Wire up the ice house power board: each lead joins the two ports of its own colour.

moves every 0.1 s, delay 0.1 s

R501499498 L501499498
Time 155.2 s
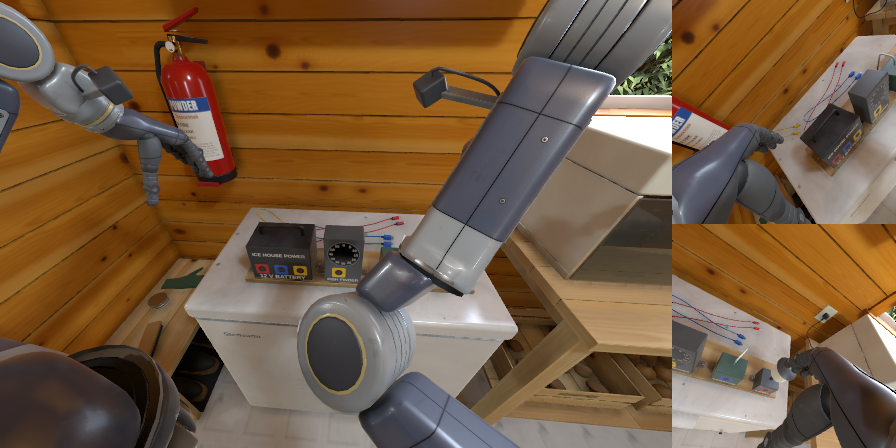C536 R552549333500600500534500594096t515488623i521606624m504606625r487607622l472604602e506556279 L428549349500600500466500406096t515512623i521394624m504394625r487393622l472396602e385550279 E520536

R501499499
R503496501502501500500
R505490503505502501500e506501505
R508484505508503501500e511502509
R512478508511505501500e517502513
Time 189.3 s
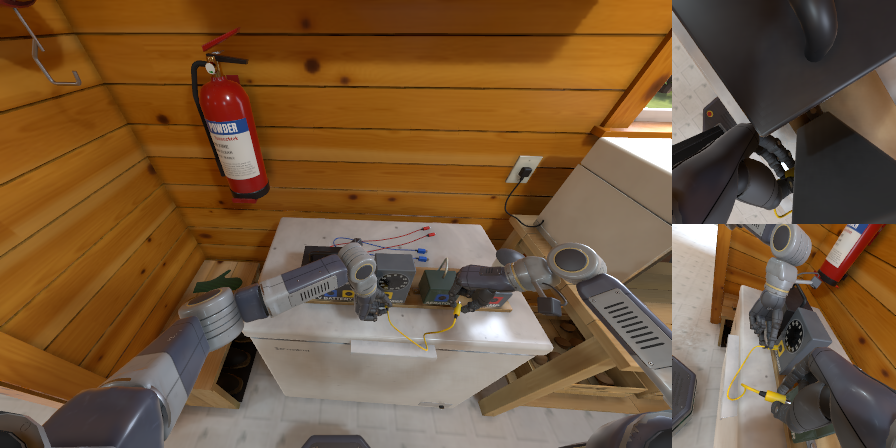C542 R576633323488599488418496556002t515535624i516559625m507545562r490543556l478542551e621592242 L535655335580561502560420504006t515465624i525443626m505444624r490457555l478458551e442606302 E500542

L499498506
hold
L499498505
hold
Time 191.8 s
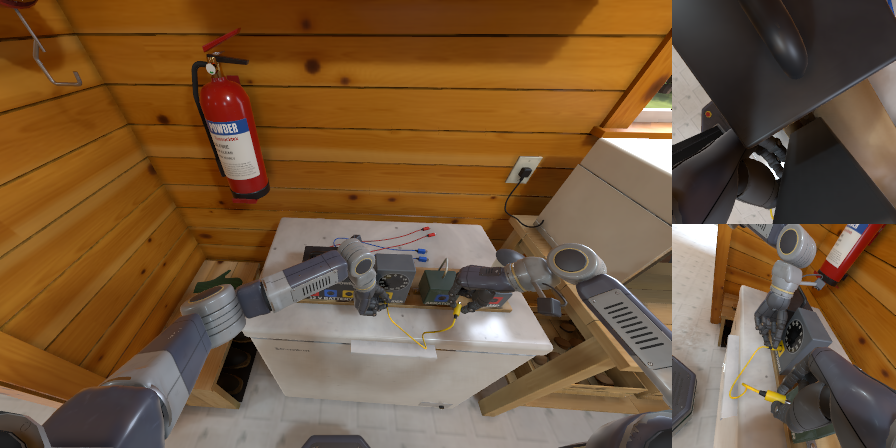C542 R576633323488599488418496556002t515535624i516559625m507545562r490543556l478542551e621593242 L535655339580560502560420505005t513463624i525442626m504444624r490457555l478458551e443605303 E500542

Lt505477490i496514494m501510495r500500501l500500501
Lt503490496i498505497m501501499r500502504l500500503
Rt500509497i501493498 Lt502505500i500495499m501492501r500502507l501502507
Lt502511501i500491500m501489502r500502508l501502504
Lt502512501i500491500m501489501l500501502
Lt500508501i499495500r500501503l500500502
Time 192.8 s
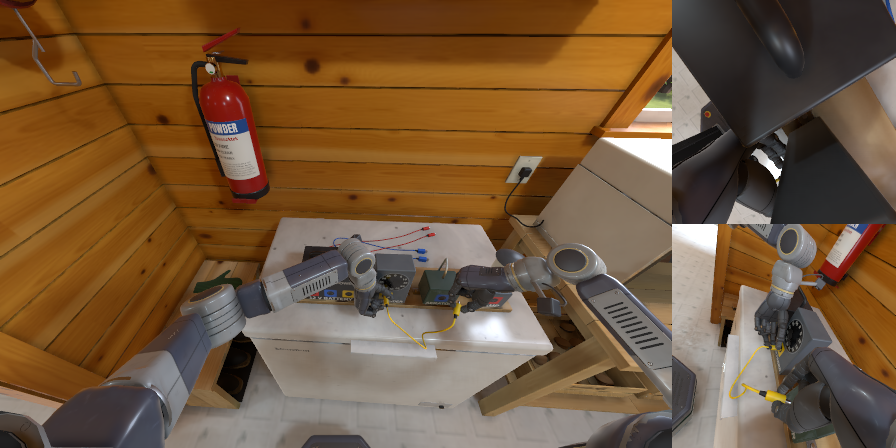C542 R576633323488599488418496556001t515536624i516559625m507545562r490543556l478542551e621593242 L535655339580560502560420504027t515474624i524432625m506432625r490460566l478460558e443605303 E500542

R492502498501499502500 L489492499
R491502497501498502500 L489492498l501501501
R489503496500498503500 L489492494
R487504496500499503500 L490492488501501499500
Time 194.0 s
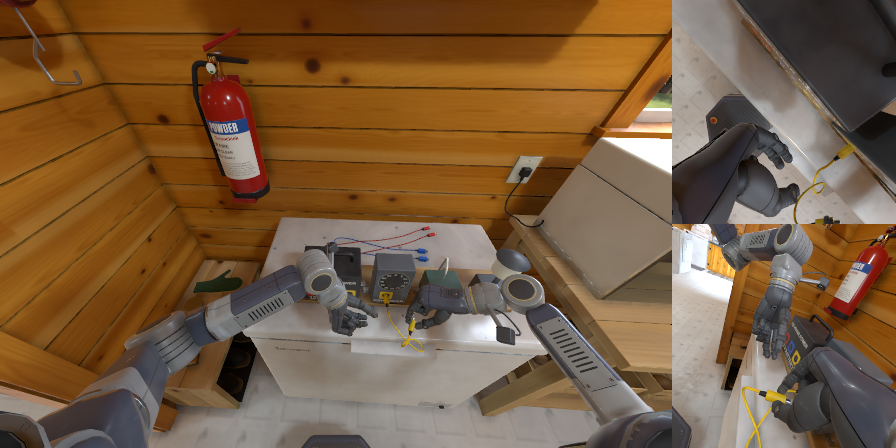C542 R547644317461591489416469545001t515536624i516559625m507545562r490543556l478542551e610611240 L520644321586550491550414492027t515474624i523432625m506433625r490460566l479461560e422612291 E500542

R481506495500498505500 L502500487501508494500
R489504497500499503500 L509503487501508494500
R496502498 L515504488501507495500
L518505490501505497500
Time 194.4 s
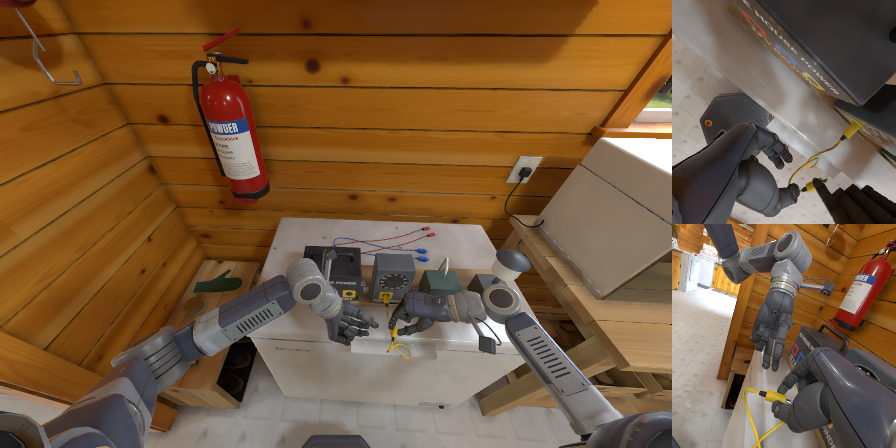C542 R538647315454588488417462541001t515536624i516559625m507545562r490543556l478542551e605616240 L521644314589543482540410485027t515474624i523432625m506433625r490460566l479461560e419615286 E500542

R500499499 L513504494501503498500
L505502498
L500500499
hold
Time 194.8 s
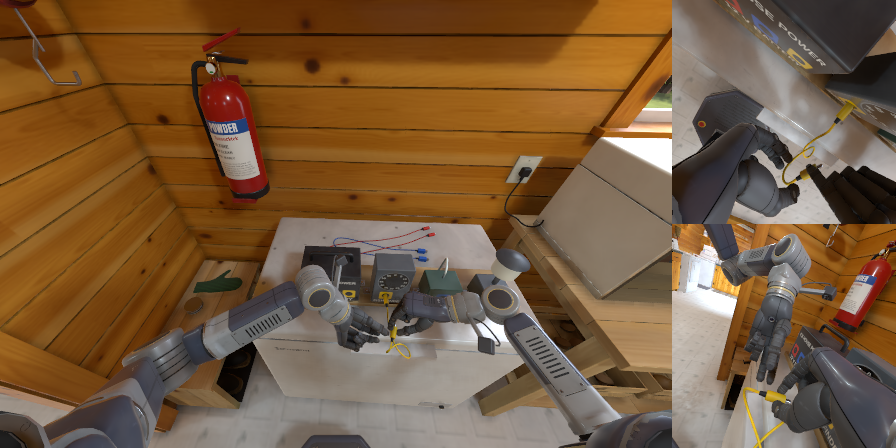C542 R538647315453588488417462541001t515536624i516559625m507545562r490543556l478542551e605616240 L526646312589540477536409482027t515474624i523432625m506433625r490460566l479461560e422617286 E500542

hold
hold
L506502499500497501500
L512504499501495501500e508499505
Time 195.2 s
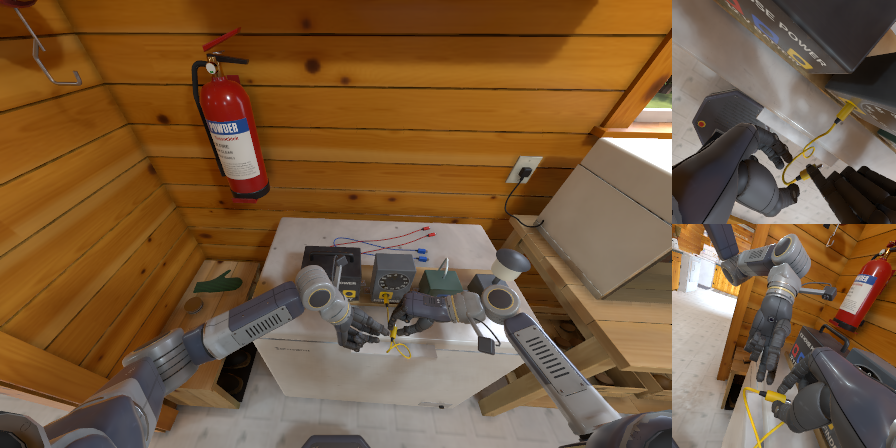C542 R538647315454588488417462541001t515536624i516559625m507545562r490543556l478542551e605616240 L526646312589540477536409482027t515474624i523432625m506433625r490460566l479461560e422617286 E500542

L513504499501496500500
L511504499
L509503500
L507502500
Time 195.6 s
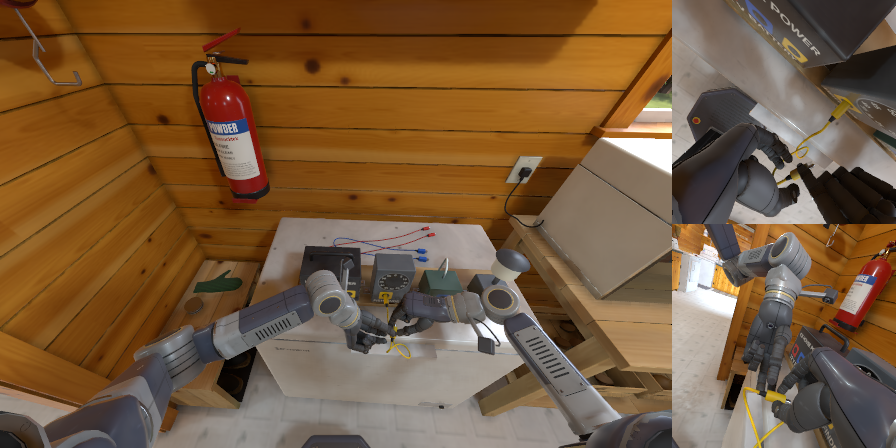C542 R538647315454588488417462541001t515536624i516559625m507545562r490543556l478542551e605616240 L532648312590541482538409483027t515474624i523432625m506433625r490460566l479461560e426617288 E500542

hold
L500500499
hold
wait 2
Lt500496500i500504500m500504500
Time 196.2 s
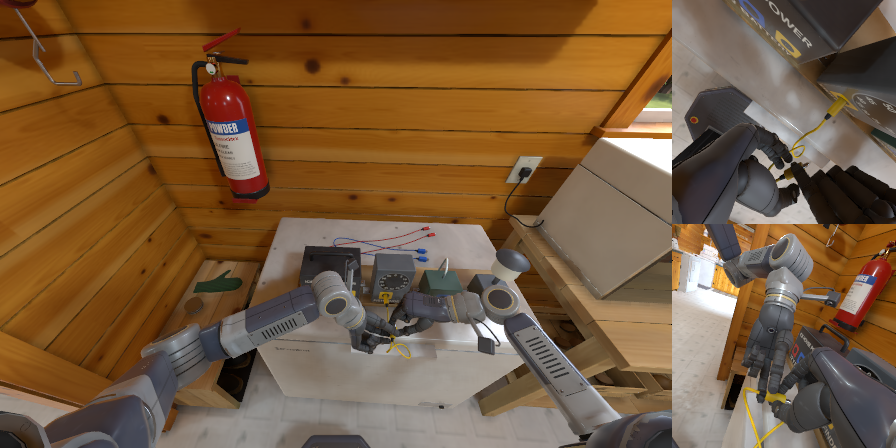C542 R538647315454588488417462541001t515536624i516559625m507545562r490543556l478542551e605616240 L534649312590541482538409483027t515474624i523432625m506433625r490460566l479461560e428617289 E500542

Lm500505500
Lt500496500i500504500m500505500
Lt500496500i500504500m500505500
Li500504500m500505500
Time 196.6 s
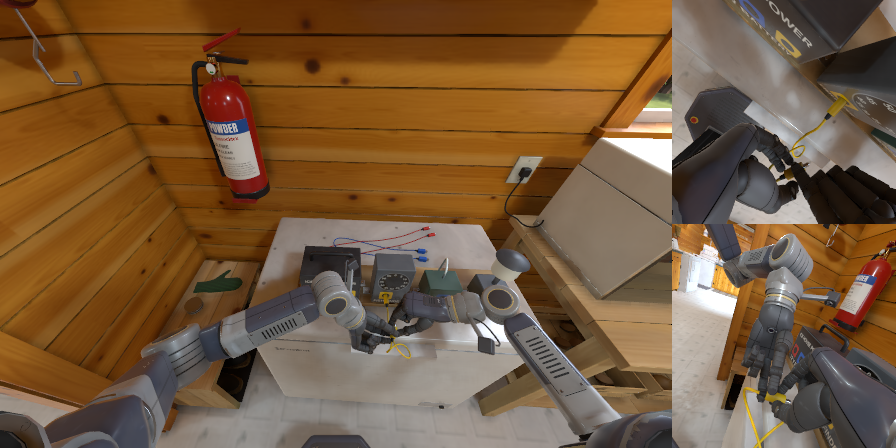C542 R538647315454588488417462541001t515536624i516559625m507545562r490543556l478542551e605616240 L534649312590541482538409483018t516470624i524437625m506438625r490460566l479461560e427617289 E500542

Lt499496500i500505500m500505500
Lt499496500i500505500m500506500
Lt500496500i500501500m500501500
Rt502508498 Lt501495498i500503499m500503498
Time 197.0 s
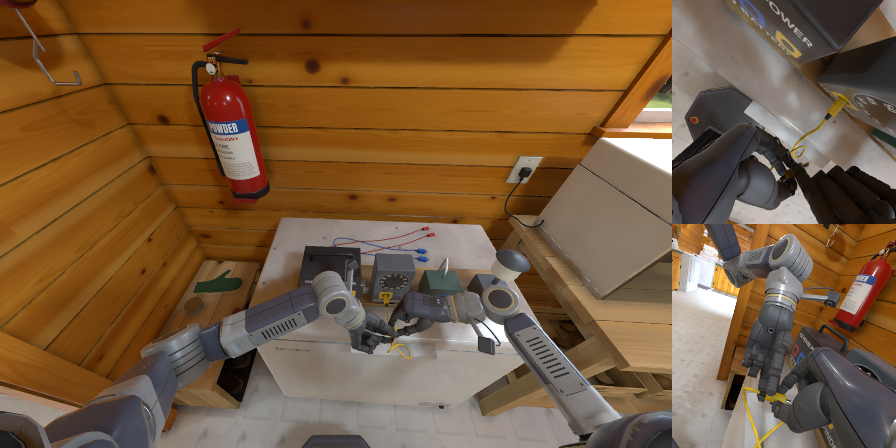C542 R538647315454588488417462541001t515536624i516559625m507545562r490543556l478542551e605616240 L534649312590541482538409483010t515466625i524441626m506443626r490460566l479461560e427617289 E500542

Lt502485495i499508497m499508496r500500497l500499498
Lt503476490i498513495m499513493l500500497
Lt503474489i497514494m499513493r500500497l501500497
Lt502481492i498510496m499510495r500500497l501499498
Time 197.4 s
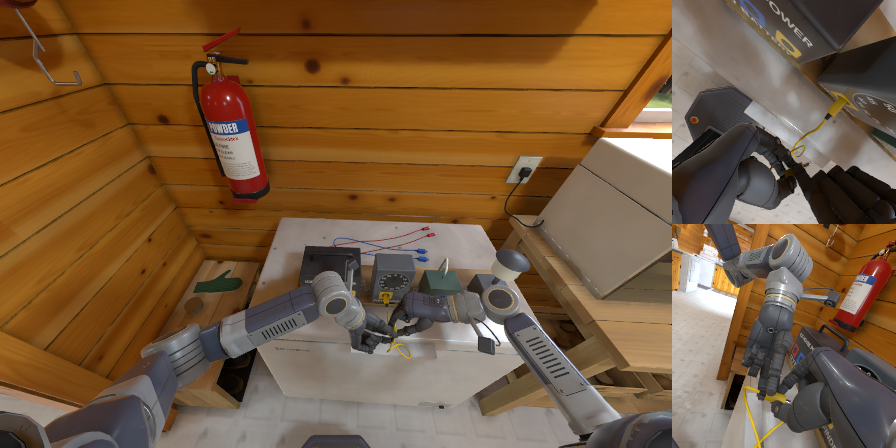C542 R538647315454588488417462541002t515536624i516559625m507545562r490543556l478542551e605616240 L534649312590541482538409483006t515464624i524442625m506444625r490460564l479461557e427617289 E500542

Lt502482494r500500497l501499498
Li498510497r500500497l500500498
Lr500500497l500500498
hold
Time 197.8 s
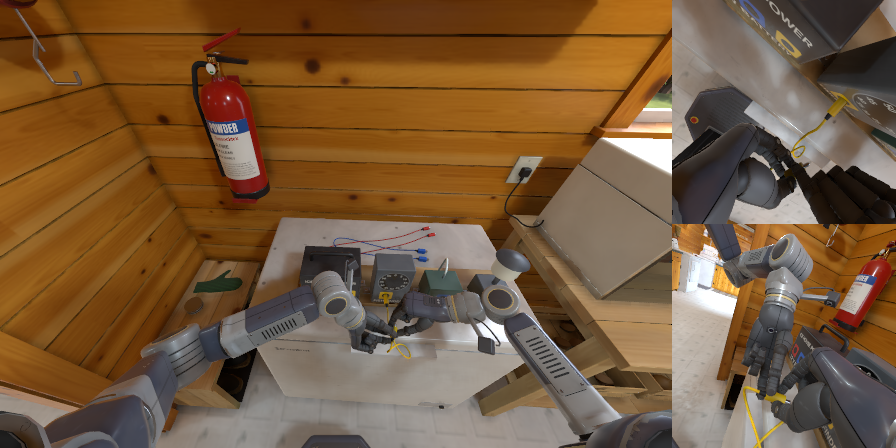C542 R538647315454588488417462541002t515535624i516559625m507545562r490543556l478542551e605616240 L534649312590541482538409483006t515464624i524442625m505444625r490460560l479460554e427617289 E500542

Rt501506498i501494498 Lt502481493i498511496r500499497l500499498
Rt500502499i500498499
Rt500499500i500501500
Rt500498500i500502500 Lm500510496r499499499l500499499
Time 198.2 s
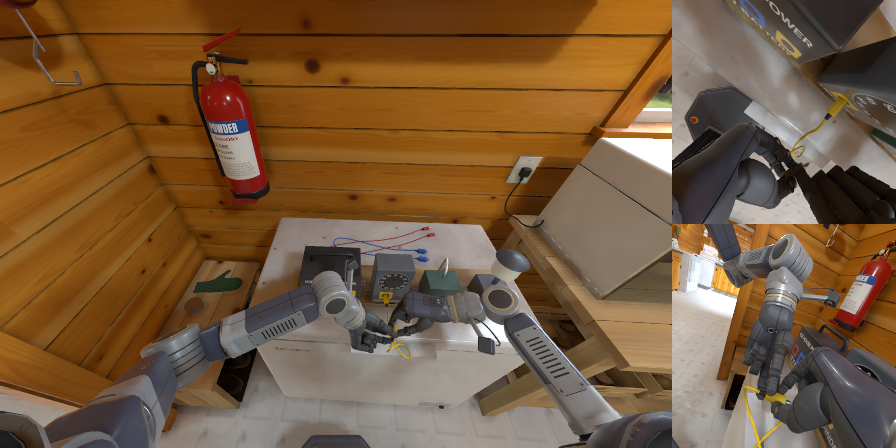C542 R538647315454588488417462541003t515534624i516559625m507545562r490543556l478542551e605616240 L534649312590541482538409483006t515464624i524442626m505444625r490459557l479459552e427617289 E500542

Rt500497500i499504500
Rt500496500i499505500
Rt500493500i499506500m500499505r500500503l500499504 Li498511496r500499499l500500499
Rt500495500i500504500m500499504r500499503l500499503
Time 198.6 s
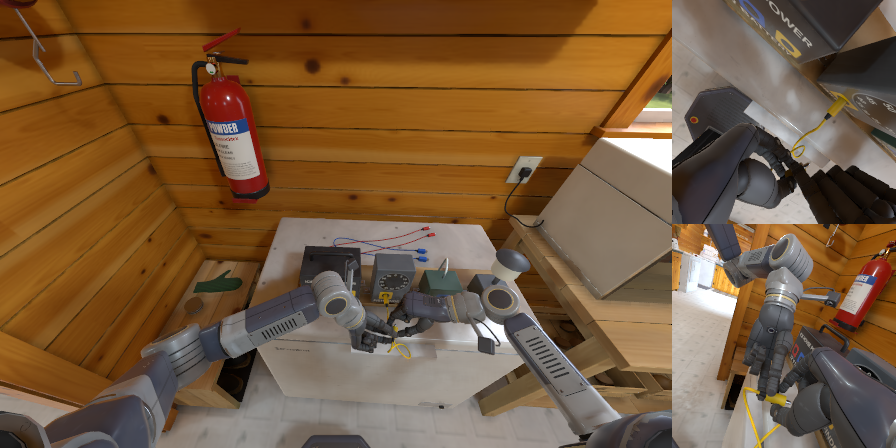C542 R538647315454588488417462541009t515530624i515564625m507545562r490543556l478542551e605616240 L534649312590541482538409483006t515464624i524442625m505445626r490458557l478458551e427617289 E500542

Rm500499507r500498507l501498506
Rm500500504r500499504l500499503
R500499500r500500504l500500503
R502498505m500500502r500500502l500500502e504497508
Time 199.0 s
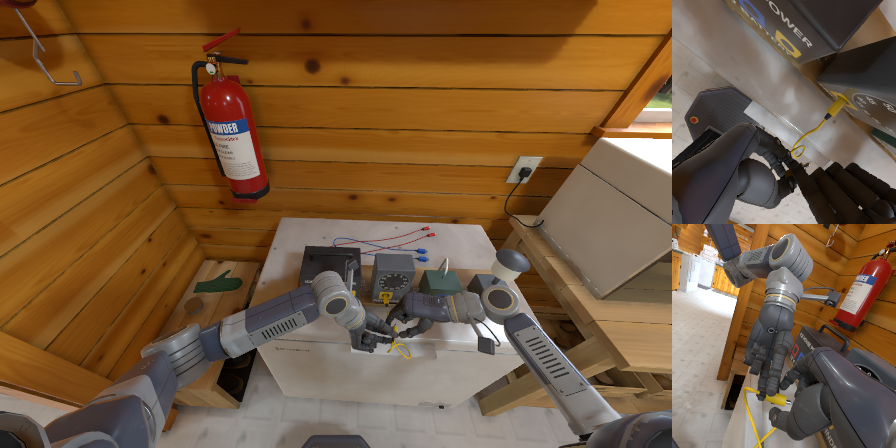C542 R538647315453588488417462541014t515526624i515567625m507544569r490541562l478540557e605616240 L534649312590541482538409483006t515464624i524442625m505445626r490457556l478458551e427617289 E500542

R505496511r500500502l501499502e506495513
R506493512m500500502r500500502l501500501
R507491510m500500502l501500501
R507489506m500500502r500499501
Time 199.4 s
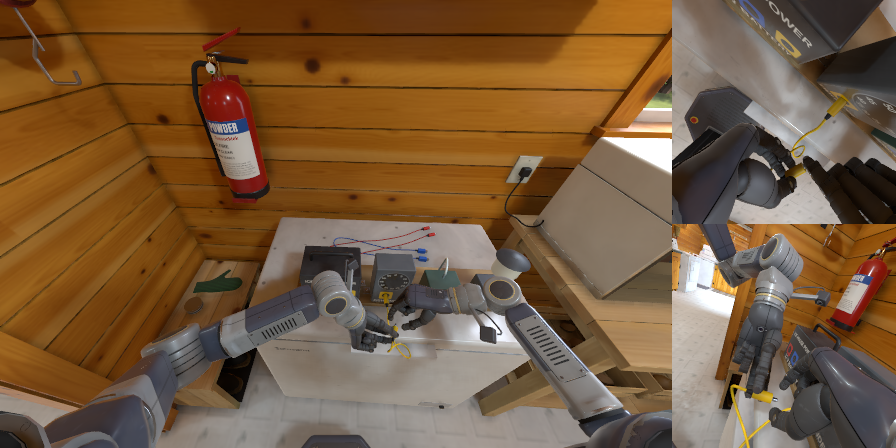C542 R540645320454588488417462541014t515526624i515567625m507543571r490541565l479539559e607614244 L534648312590541482538409483006t515464624i524442625m505445626r490457556l478458551e427617289 E500542

R508487504m499500502r500499501
R508486504
R508486504m500500501
R511486504500503500500 L496500501500499501500
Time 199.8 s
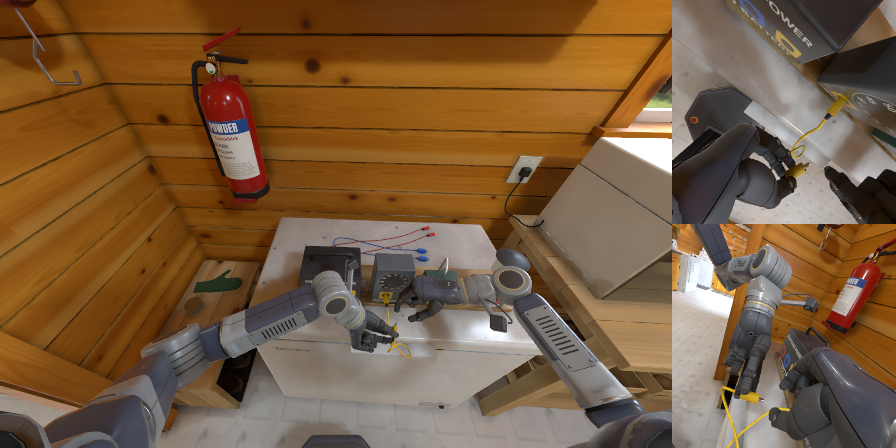C542 R544639323454588488417462541014t515526624i515567625m506543573r490540566l479539559e609612247 L534648312590541482538409483006t515464624i524442625m505445626r490457556l478458551e427617289 E500542

R515488503500507500500e505495492 L490500504500497502500
R513500502501511500500e500501484 L478499508500493504500
R509515500500513500500 L467498513500490506500
R505523499500513500500 L461500518501487507500e481497493
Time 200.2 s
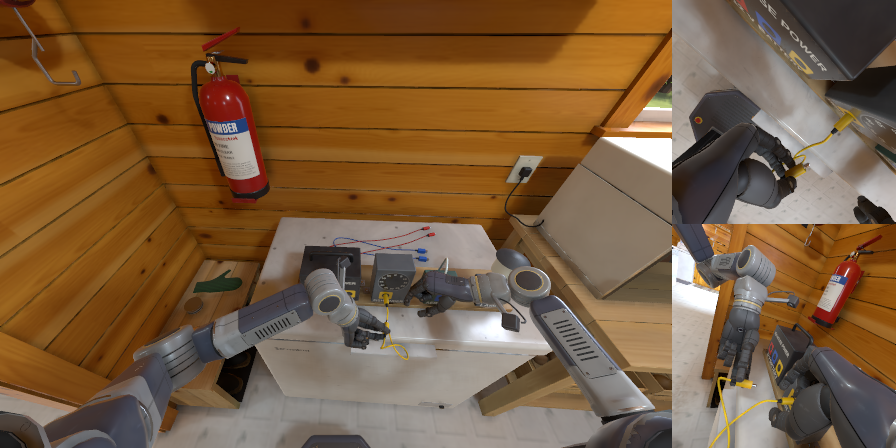C542 R550638325452588494423462551014t515526624i515567625m507543574r490540566l479539559e610610243 L527648315589545489543411487006t515464624i524442625m505445626r490457556l478458551e425617288 E500542

R502524499500512500500 L460503521501486507500e482496494
R500518500500508500500 L465508523500488507500e487497496
R500509500500504500500 L473512523500491506500e493497498
R501504499500502499500 L482513521500494504500
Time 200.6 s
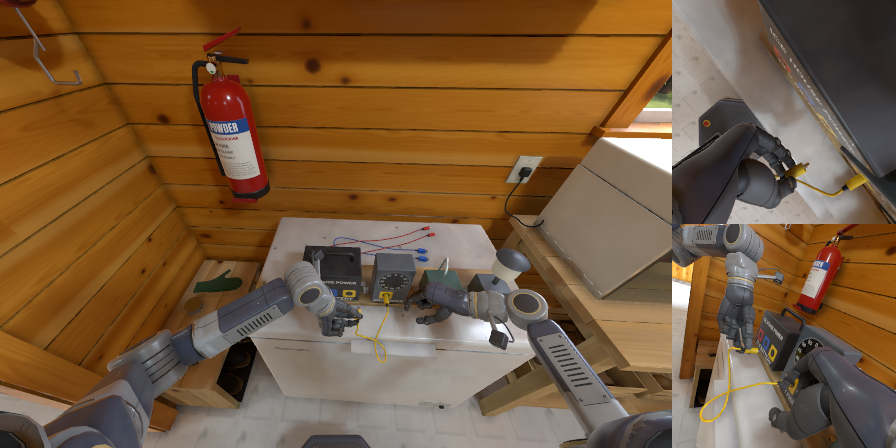C542 R552647325451587501432461562014t515526624i515567625m507543574r490540566l479539559e605616235 L512651326584554506554416495006t515464624i524442625m505445626r490457556l478458551e418616285 E500542

L489512516500497502500
L495507508
hold
hold
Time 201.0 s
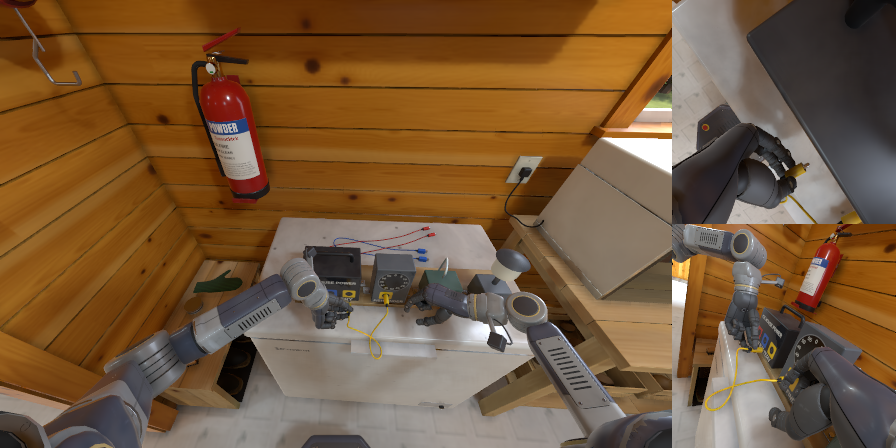C542 R552648325452588501432462563014t515526624i515567625m507543574r490540566l479539559e604616234 L507656332582556509556417498006t515464624i524442625m505445626r490457556l478458551e417616284 E500542

hold
hold
hold
L500500499
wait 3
L499498503
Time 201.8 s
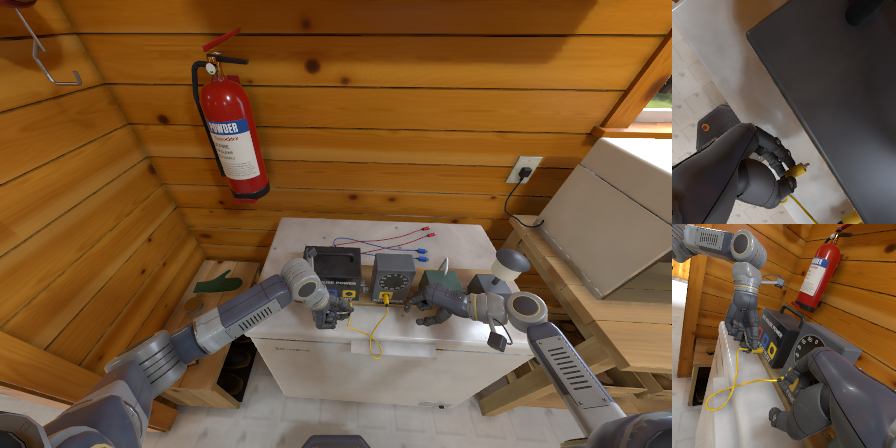C542 R552648325452588501432462563014t515526624i515567625m507543574r490540566l479539559e604616234 L508656332582556509556417498006t515464624i524442625m505445626r490457556l478458551e417616284 E500542

L499497507
L499498508
L500499507
L500499506
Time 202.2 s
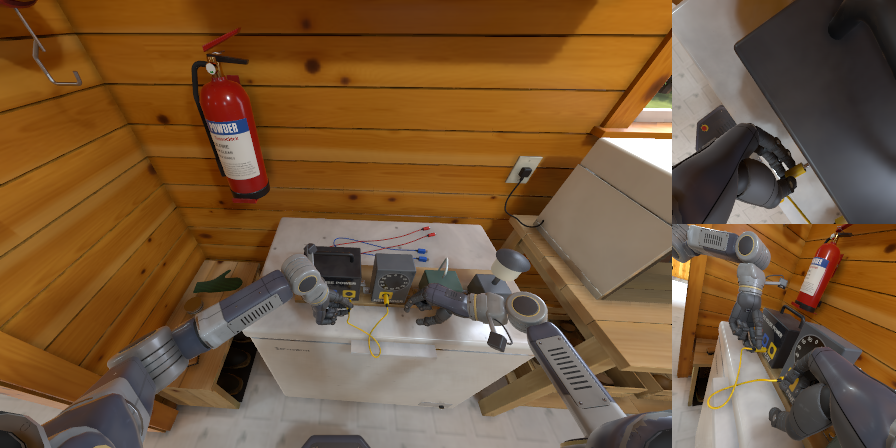C542 R552648325452588501432462563014t515526624i515567625m507543574r490540566l479539559e604616234 L508655335582556509556417498006t515464624i524442625m505445626r490457556l478458551e418615286 E500542

R499499499 L499499505
L499499504
L499499504
L499499505
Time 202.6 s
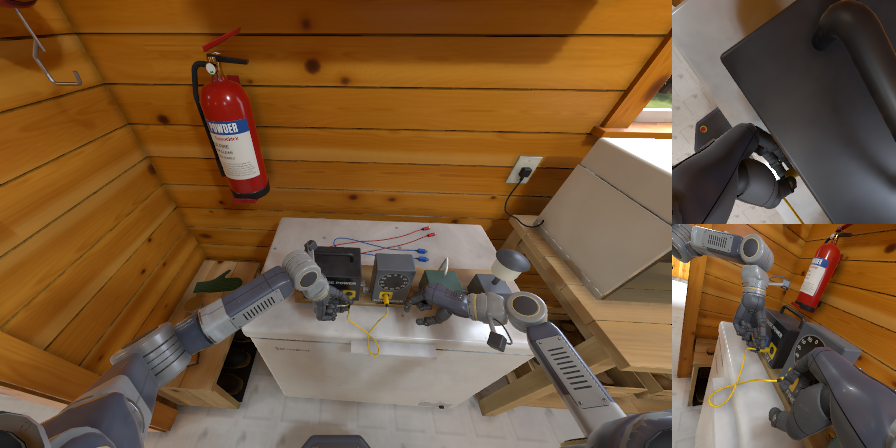C542 R552648325452588501432462563014t515526624i515567625m507543574r490540566l479539559e604616234 L508655337582556509556417498006t515464624i524442625m505445626r490457556l478458551e419614287 E500542

L499498506501499500500
Lt503477491i497512496m500512494r500499500
Lt504475489i497514495m500513493
L499499504t504472488i497515494m500514492
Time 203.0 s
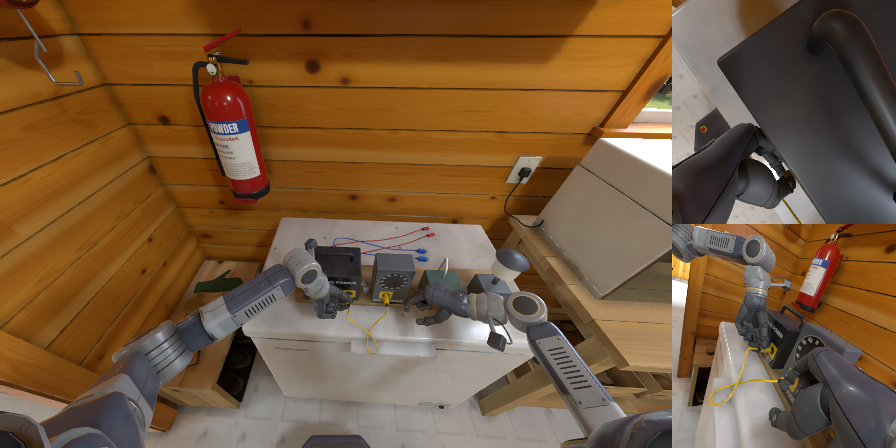C542 R552648325452588501432462563014t515526624i515567625m507543574r490540566l479539559e604616235 L508655339582556509557418498006t514464624i523442626m505445626r490457556l478458551e419614289 E500542

hold
hold
L500498505m498515493
L499498508e499496505
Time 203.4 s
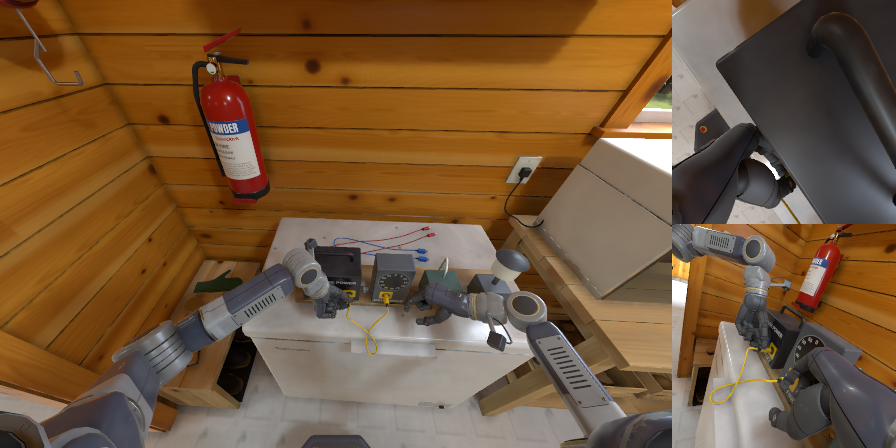C542 R552648325452588501432462563014t515526624i515567625m507543574r490540566l479539559e604616235 L507655339582556509557418498005t515464624i523442626m506445625r490457556l478458551e419614288 E500542

L499498510502499500500e500495506
L499498511502498500500t505476490i498513495m504512494
L500498512t505482494i499510497m505509496r500500501l501500501
L500498512t505488496i500507498m505507496r500501502l501501502
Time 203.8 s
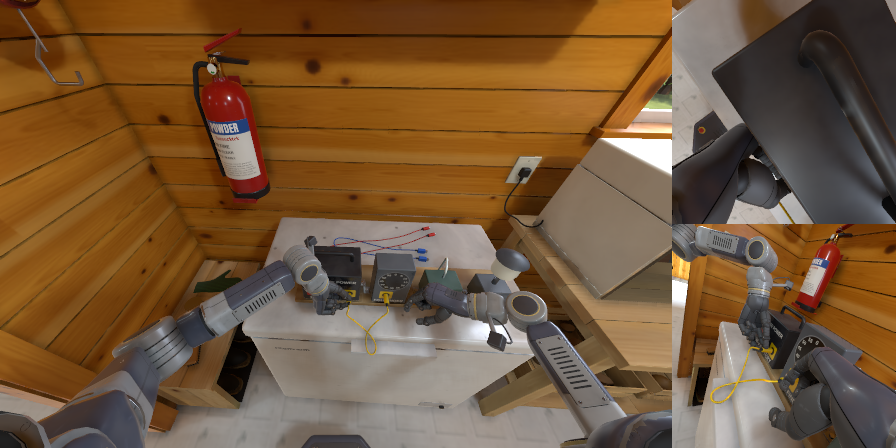C542 R552647326452588501432462563014t515526624i515567625m507543574r490540566l479539559e605616235 L507655342582556510557418498002t512461623i523445625m502445626r490457556l478458551e419612290 E500542

Lt503496499i500502499m503506497r500501503l501501503
Lr500502503l500501503
L503500500r500501503l500501503
L503501495500501499500
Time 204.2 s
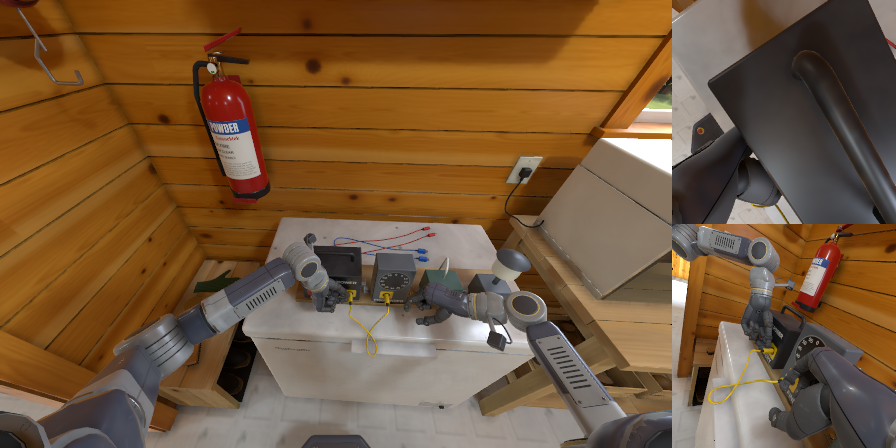C542 R552647325452588501432462563014t515526624i515567625m507543574r490540566l479539559e605616235 L507654343582557511557418498000t514458622i522449623m507445626r490459560l478460554e420612291 E500542

L504502491r500500502
L504502489499502500500
Ll501500501
L503500496m499504498
